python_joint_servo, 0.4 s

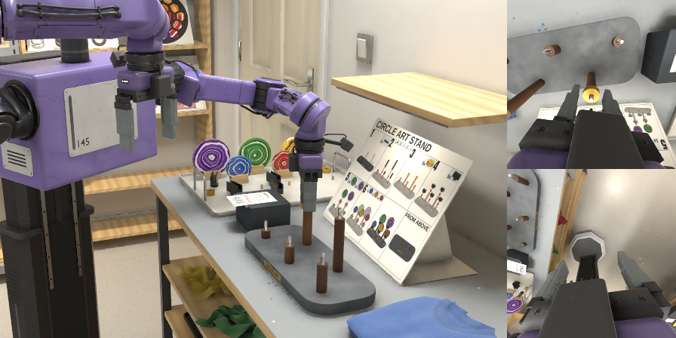R joints 146 39 62 111 98 106 -154, 404 -129 359, 0 0 -100, 0 -100 0, 94. L joints 66 61 113 107 -61 -117 -58, 489 279 132, 0 0 -100, -64 77 0, 44. Torso joints 745. Base. Camera 1250 -943 665, -57 76 -30, 80 60 0
right.servo_j([2.543, 0.683, 1.086, 1.934, 1.718, 1.852, -2.681])
right.gripper.move(0.094)
left.servo_j([1.159, 1.061, 1.974, 1.865, -1.064, -2.046, -1.011])
left.gripper.move(0.044)
torso.move(0.745)
base.move(0.000, 0.000, 0.000)

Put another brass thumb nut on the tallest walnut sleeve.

right.servo_j([2.544, 0.682, 1.088, 1.936, 1.719, 1.852, -2.676])
left.servo_j([1.201, 1.302, 2.003, 2.072, -0.908, -2.071, -0.729])
left.gripper.move(0.041)
